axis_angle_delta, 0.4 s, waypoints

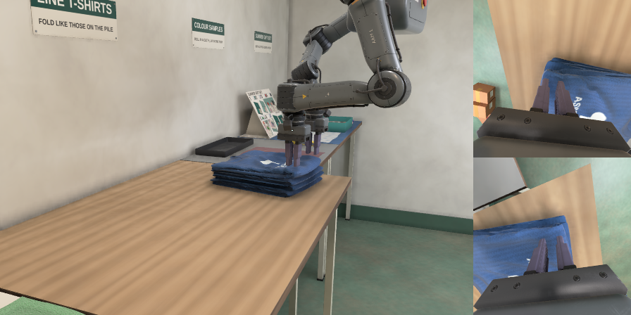R 237 -18 115, 1 0 -100, -100 -3 -1, 20. L 214 194 115, 0 0 -100, 100 2 0, 16. Base. Camera -367 1428 423, 53 -82 -21, -84 -54 0

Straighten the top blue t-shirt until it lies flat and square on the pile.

right position: 0.9 -0.2 -1.5; rotation: -0.54 0.84 0.00 0.5
left position: 0.7 0.2 -1.4; rotation: -0.24 0.90 0.36 0.2
base: 0.0 0.0 0.0
